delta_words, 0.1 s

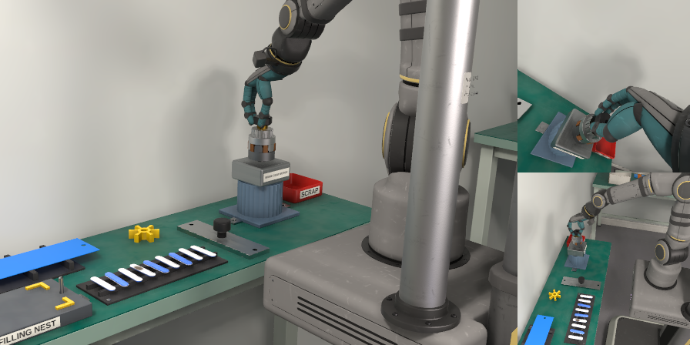R 9 280 1304, 0 100 -2, -53 2 85, 17, tips 15 26 103, 21 50 104, 5 62 105. Base. Camera 1264, 1 28 96, 100 -3 0

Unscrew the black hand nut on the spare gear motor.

R right 1 up 1 away 3 tipaway 1 ccw 23 close 17t502537478i496487494m499480492 B500500500
